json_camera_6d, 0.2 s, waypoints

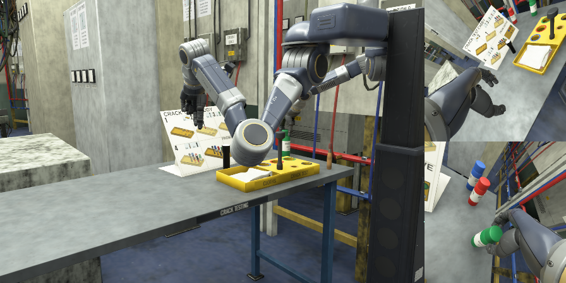R 369 -43 1694, 2 98 20, -32 -18 93, 44, tips 15 18 124, 23 76 126, 6 76 125, -10 40 66, -22 39 59. L -41 -57 1069, 2 98 19, 10 19 -98, 56, tips 15 -12 125, 24 -82 125, 6 -82 125, -10 -40 66, -22 -39 59. Base. Camera 420, -2 -98 -20
{"right": {"position": [0.369, -0.043, 1.694], "rotation": [-0.946, 0.080, -0.315, -0.325, -0.181, 0.928], "gripper": 0.044, "thumb": [0.015, 0.018, 0.124], "index": [0.023, 0.076, 0.126], "middle": [0.006, 0.076, 0.125], "ring": [-0.010, 0.040, 0.066], "little": [-0.022, 0.039, 0.059]}, "left": {"position": [-0.041, -0.057, 1.069], "rotation": [0.994, -0.038, 0.098, 0.103, 0.189, -0.977], "gripper": 0.056, "thumb": [0.015, -0.012, 0.125], "index": [0.024, -0.082, 0.125], "middle": [0.006, -0.082, 0.125], "ring": [-0.010, -0.040, 0.066], "little": [-0.022, -0.039, 0.059]}, "base": [0.000, 0.000, 0.000]}

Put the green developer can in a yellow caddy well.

{"right": {"position": [0.369, -0.042, 1.694], "rotation": [-0.946, 0.080, -0.315, -0.325, -0.181, 0.928], "gripper": 0.036, "thumb": [0.015, 0.021, 0.124], "index": [0.023, 0.071, 0.125], "middle": [0.006, 0.071, 0.125], "ring": [-0.010, 0.040, 0.067], "little": [-0.021, 0.039, 0.059]}, "left": {"position": [-0.041, -0.057, 1.069], "rotation": [0.994, -0.039, 0.098, 0.103, 0.189, -0.977], "gripper": 0.056, "thumb": [0.015, -0.012, 0.125], "index": [0.024, -0.082, 0.125], "middle": [0.006, -0.082, 0.125], "ring": [-0.010, -0.040, 0.066], "little": [-0.022, -0.040, 0.059]}, "base": [0.000, 0.000, 0.000]}
